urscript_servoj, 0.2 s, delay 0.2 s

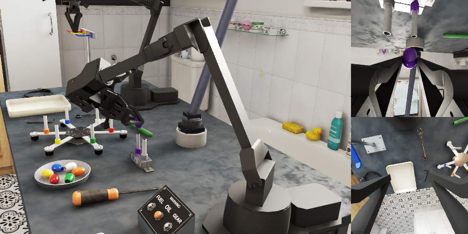R joints -1 -19 91 2 109 -1, 300 -468 323, 0 3 -100, 0 100 3, 66. L joints 48 27 89 50 97 -128, 200 84 129, -83 -22 -52, 24 -97 2, 23. Camera 451 988 452, -35 -88 -32, -93 36 3
servoj([-0.0187, -0.3399, 1.5852, 0.0349, 1.8965, -0.0115]) # right
rq_move(0) # right
servoj([0.8358, 0.4781, 1.5523, 0.8732, 1.6941, -2.2380]) # left
rq_move(166) # left

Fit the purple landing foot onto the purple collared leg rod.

servoj([0.8357, 0.4879, 1.5521, 0.8739, 1.6922, -2.2507]) # left
rq_move(182) # left
